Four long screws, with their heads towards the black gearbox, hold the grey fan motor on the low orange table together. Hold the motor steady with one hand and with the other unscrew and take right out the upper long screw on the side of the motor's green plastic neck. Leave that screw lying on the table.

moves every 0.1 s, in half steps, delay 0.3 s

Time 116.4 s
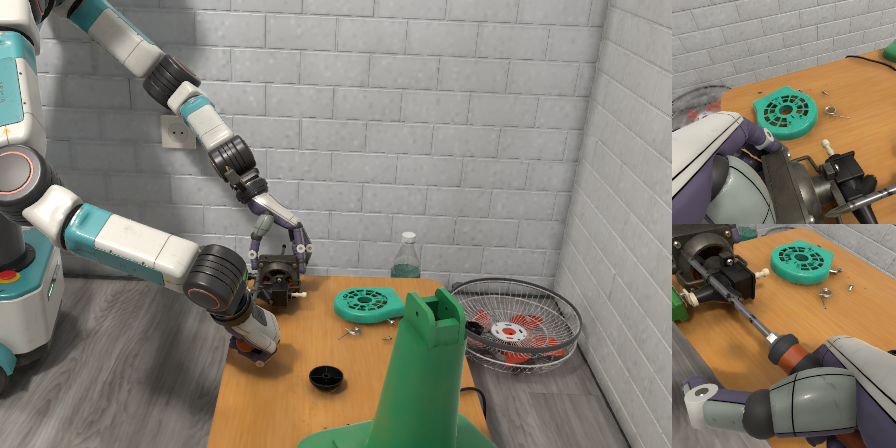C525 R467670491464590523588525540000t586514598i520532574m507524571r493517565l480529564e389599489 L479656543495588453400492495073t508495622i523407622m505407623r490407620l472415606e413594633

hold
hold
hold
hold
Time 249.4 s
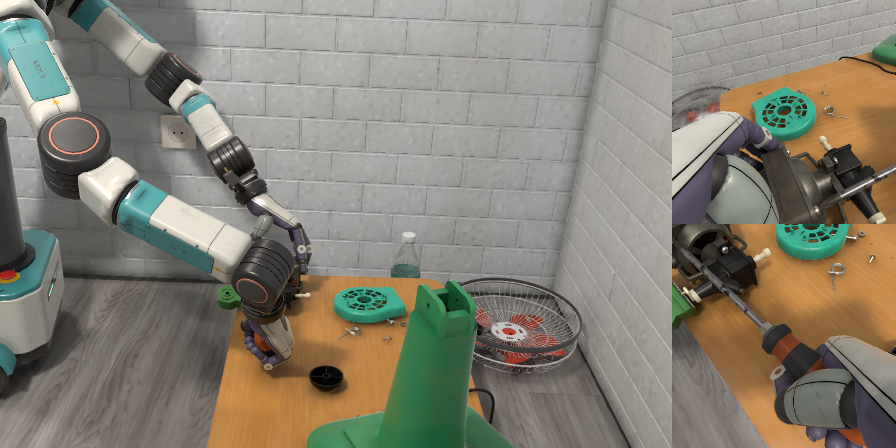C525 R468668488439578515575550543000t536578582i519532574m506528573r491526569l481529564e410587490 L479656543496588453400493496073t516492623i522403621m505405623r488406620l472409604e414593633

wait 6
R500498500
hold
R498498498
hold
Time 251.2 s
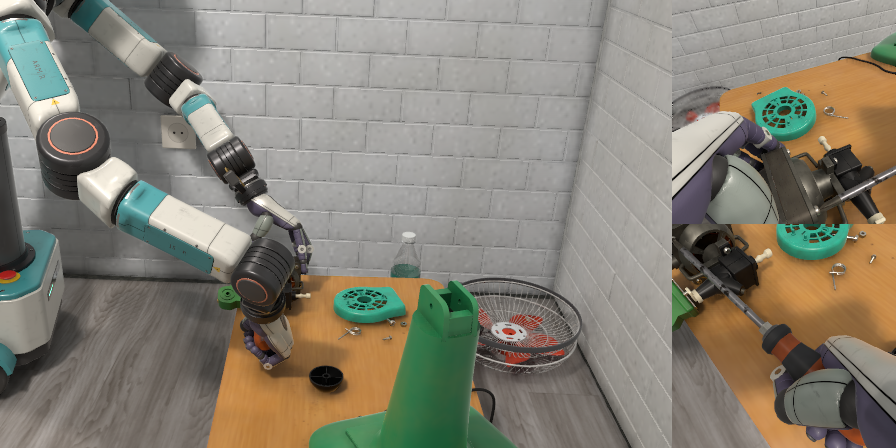C525 R468667488439578515575550543000t536578582i519532574m506528573r491526569l481529564e409587490 L479656543496588453400493496073t516492623i522403621m505405623r488405620l472409604e414593633

R516506505504500456500
R518504505505500448500e428502462
R520502503505500444500 L496510504
R522500503505500444500
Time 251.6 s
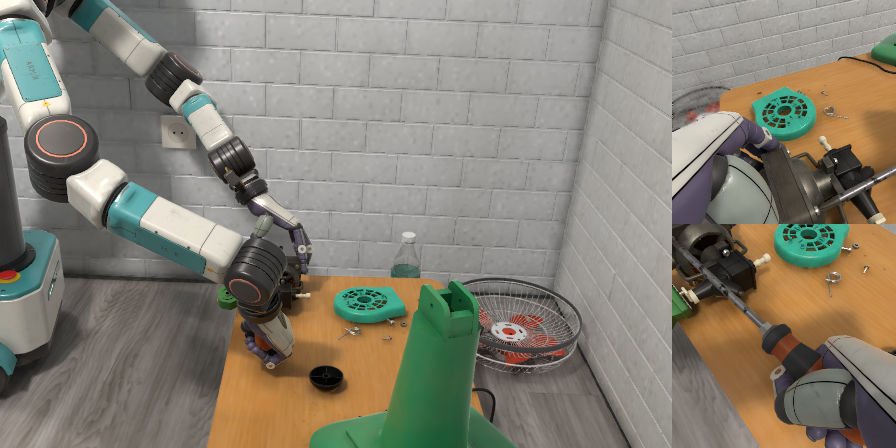C525 R470668488449584516580541544000t536578582i519532574m506528573r491526569l481529564e406587488 L479656543496588453400493496073t515492623i522403621m505405623r488405620l472409604e414593633

R522498505505500444500
R520496505505500444500
R520496503505500446500 L496510504
R518494503505500446500
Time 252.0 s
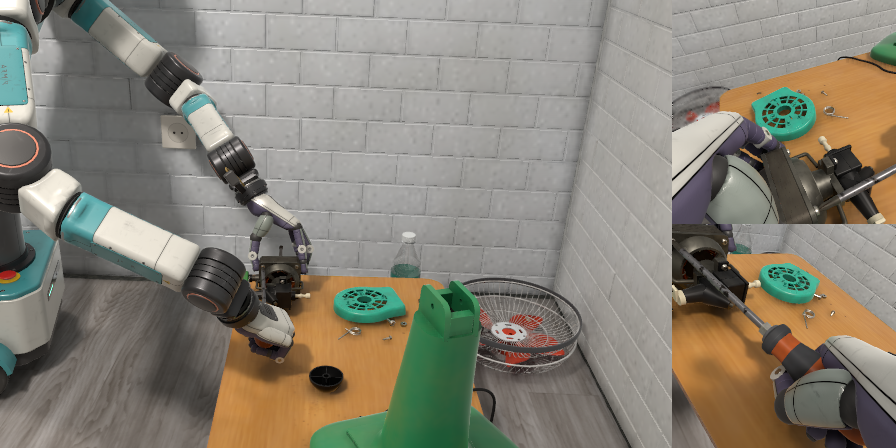C525 R476669489492598520589498545000t536578582i519532574m506528573r491526569l481529564e388591482 L479656543496588453400493496073t515492623i522403621m505405623r488405620l472409604e414593633

R516492501505502444500 L496510502
R516490499503502444500
R516488501503500446500
R514486503505500446500
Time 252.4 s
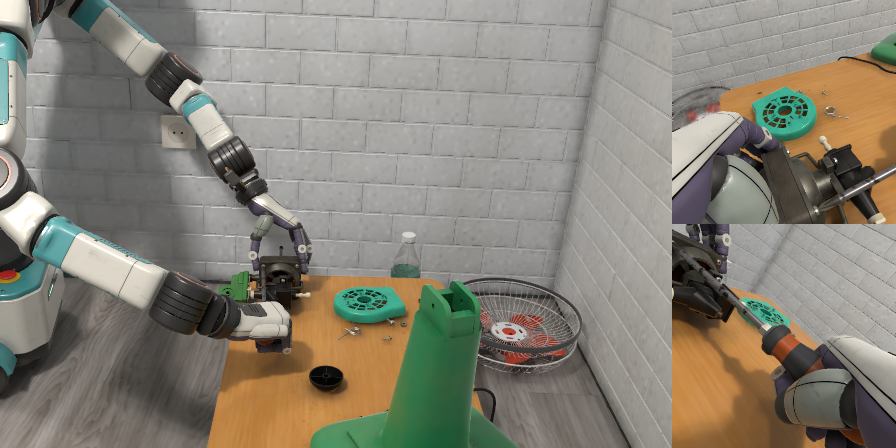C525 R482668490527594523583466544000t536578582i519532574m506528573r491526569l481529564e381599487 L479656543496588453400493496073t515492623i521403621m505405623r488405620l472409604e414593633

R512486503505500446500
R512484503505500446500 L496510504
R510482503505500448500
R508486500504500462500 L498510504
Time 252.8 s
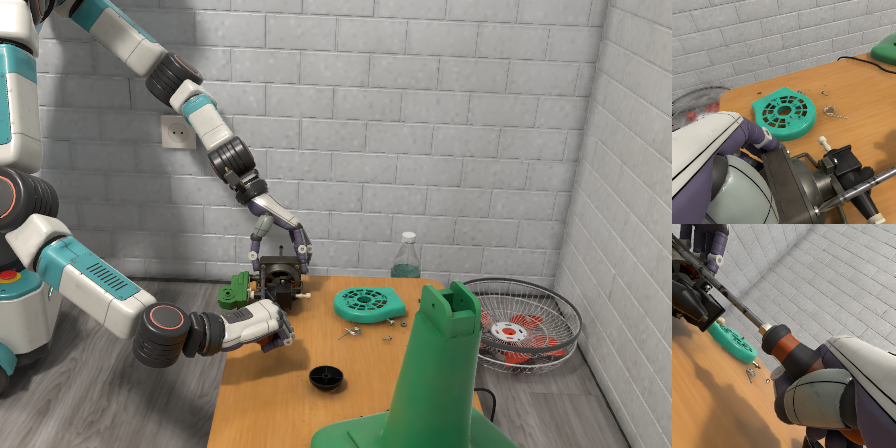C525 R486664490563574525562434542000t536578582i519532574m506528573r491526569l481529564e380611500 L479656543496588453400493496073t515492623i522403621m505405623r488405620l472409604e414593633

R504492500501500478500
R502498496500500496500
R500502492499498510500
R499504490499498516500
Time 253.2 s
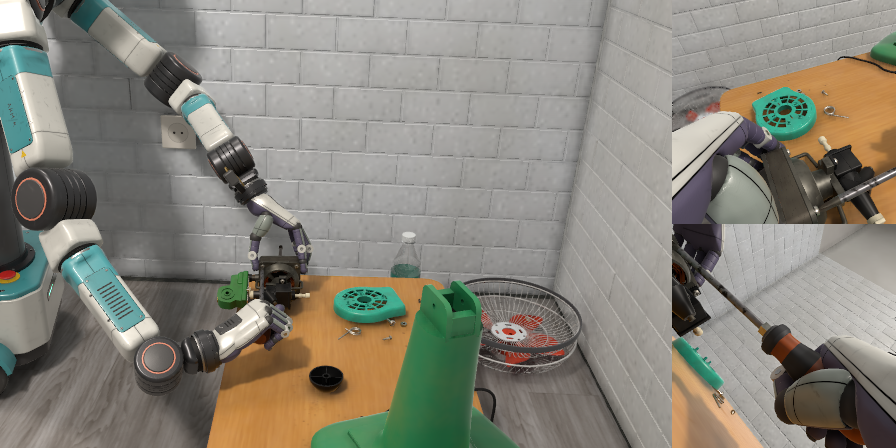C525 R489660490583548527536416540000t536578582i519532574m506528573r491526569l481529564e393611507 L478656543496588453400493496073t515492623i522403621m505405623r488405620l472409604e414593633

R496508492499500522500
R492514494498500542500e437506479
R486518497495500560500
R482516499494500566500
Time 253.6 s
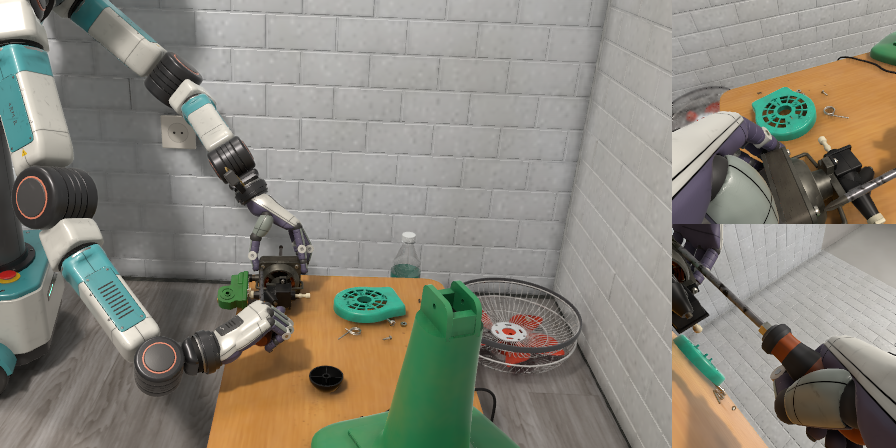C525 R489662488579556527543420541000t536578582i519532574m506528573r491526569l481529564e392611506 L479656543496588453400493496073t515492623i522403621m505405623r488405620l472409604e414593633

R480514499494500568500
R480512499496500568500
R478510499496500568500 L496510502
R478508501496500570500 L496510504
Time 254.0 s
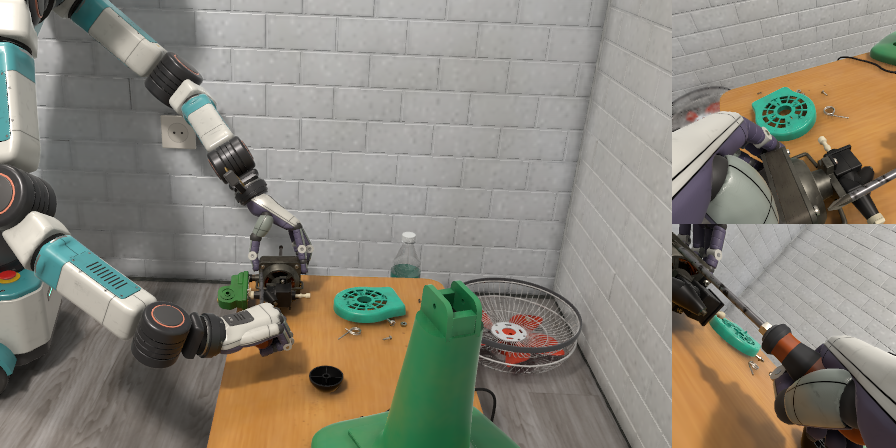C525 R484666488549584524572446543000t536578582i519532574m506528573r491526569l481529564e381609498 L479656543496588453400493496073t515492623i521403621m505405623r488405620l472409604e414593633

R476504499496502570500
R474500497494502568500
R472498495494500568500
R474494495496500570500
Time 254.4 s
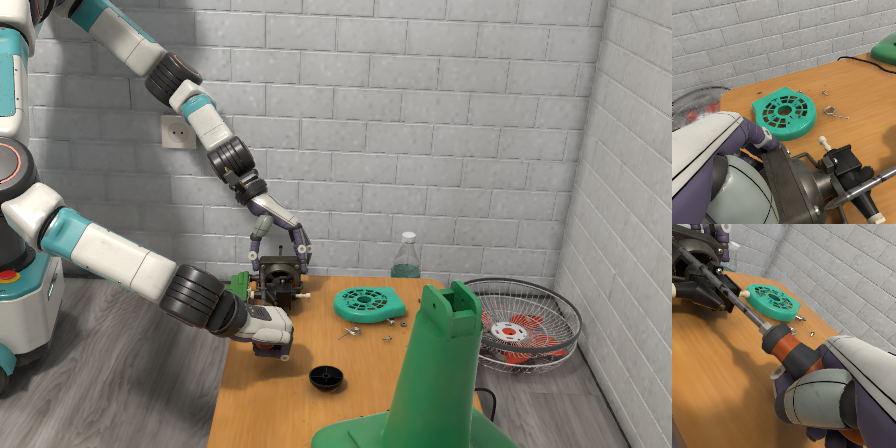C525 R478669488500598520589491545000t536578582i519532574m506528573r491526569l481529564e385595484 L479656543496588453400493496073t515492623i522403621m505405623r488405620l472409604e414593633

R476490497496502566500
R484488503497500550500
R490492507498500530500
R496496508499500514500
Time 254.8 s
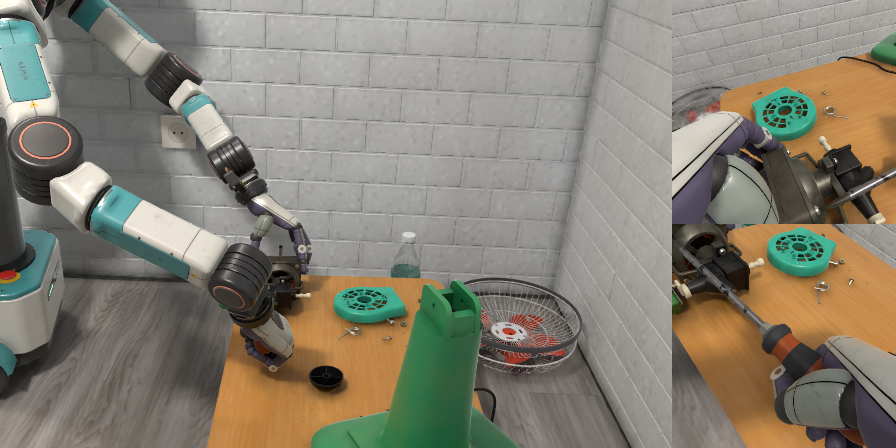C525 R470669486451586516581538544000t536578582i519532574m506528573r491526569l481529564e401587485 L479656543496588453400493496073t515492623i522403621m505405623r488405620l472409604e414593633

hold
hold
hold
hold
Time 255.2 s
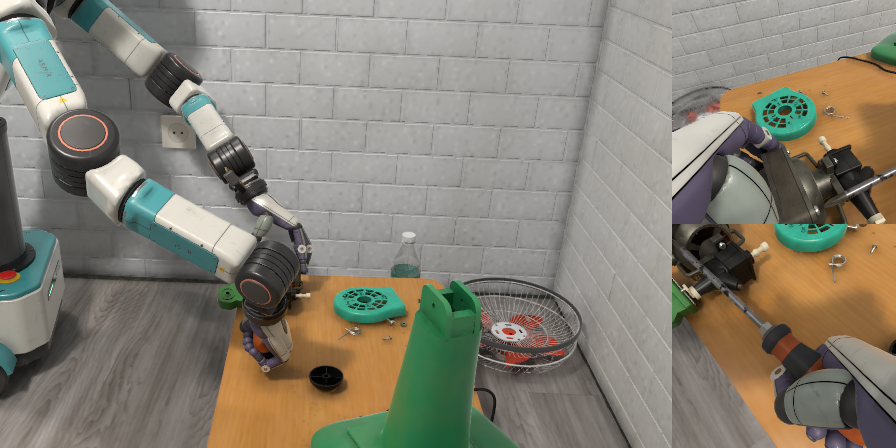C525 R467667487435574515572555542000t536578582i519532574m506528573r491526569l481529564e412586491 L479656543496588453400493496073t515492623i522403621m505405623r488405620l472409604e414593633

R500498500 L496510504
R500498498
R500498496
L498510502
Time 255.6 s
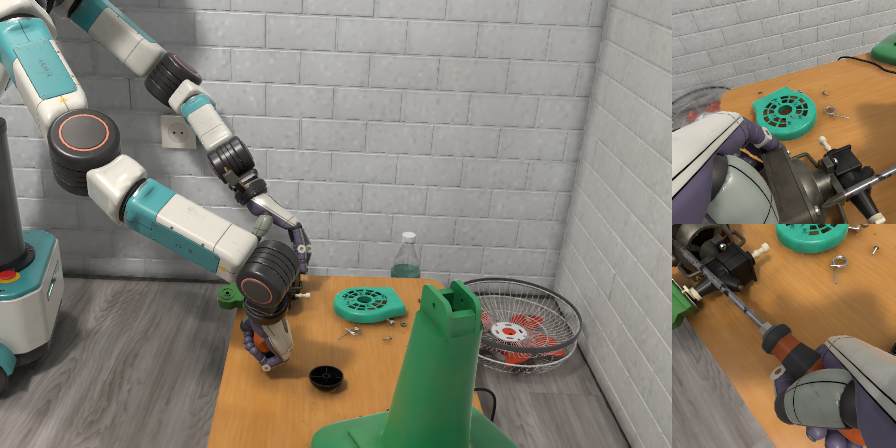C525 R467667487435574515572555543000t536578582i519532574m506528573r491526569l481529564e413586492 L478656543496588453400493495073t515492623i522403621m505405623r488405620l472409604e414593633

hold
Lt500455486r500505500
hold
R500498502 L496510504
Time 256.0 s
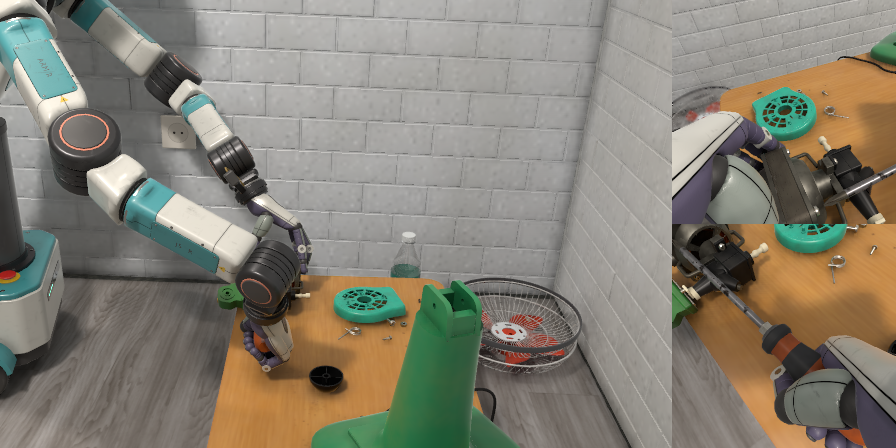C525 R468667487435575515572554543000t536578582i519532574m506528573r491526569l481529564e413586492 L479656543496588453400493496073t515492623i521403621m505405623r488405620l472409604e414593633

R500500504 Lr500507501
R500500506500500496500
R500502508
R500500504500500494500
R502500504 L496510504
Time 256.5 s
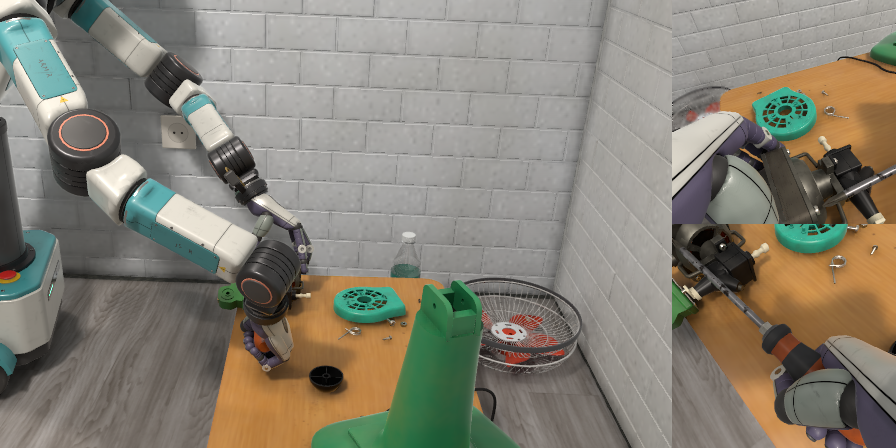C525 R468667487435574515572555543000t536578582i519532574m506528573r491526569l481529564e413586491 L479656543496588453400493496073t515492623i522403621m505405623r488405620l472409604e414593633

R502500504502500496500 L496510502
R502500504502500496500
L496510504
hold
